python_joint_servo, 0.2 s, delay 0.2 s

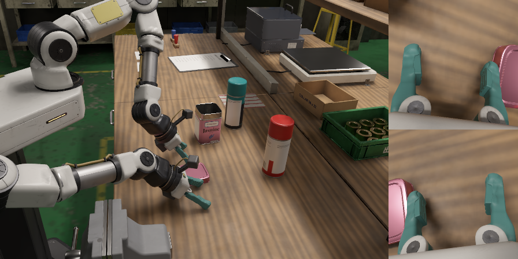R joints 5 115 80 78 20 -37 62, 506 237 16, 57 58 -59, 71 -70 0, 71. L joints 73 67 43 133 33 -60 133, 369 358 17, 39 44 -81, 75 -66 0, 71. Torso joints 707. Camera 859 -357 624, -46 72 -52, 83 56 3
right.servo_j([0.082, 2.001, 1.396, 1.367, 0.345, -0.646, 1.080])
right.gripper.move(0.071)
left.servo_j([1.278, 1.175, 0.753, 2.322, 0.580, -1.040, 2.321])
left.gripper.move(0.071)
torso.move(0.707)

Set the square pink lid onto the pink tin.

right.servo_j([0.089, 1.968, 1.404, 1.411, 0.382, -0.680, 1.072])
right.gripper.move(0.072)
left.servo_j([1.292, 1.119, 0.794, 2.355, 0.633, -1.027, 2.306])
left.gripper.move(0.072)
